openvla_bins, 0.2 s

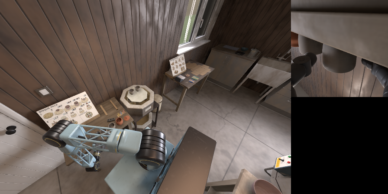R -441 376 1003, -1 -72 69, -100 0 -1, 86, tips 0 -56 176, 30 53 178, 0 54 178, -30 123 159. Base. Head -52 46. Camera 1031, 0 -70 -72

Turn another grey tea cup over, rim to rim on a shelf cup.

127 124 133 128 128 128 144 128 128 128 128 128 128 128 128 128 128 128 128 128 128 128 128 128
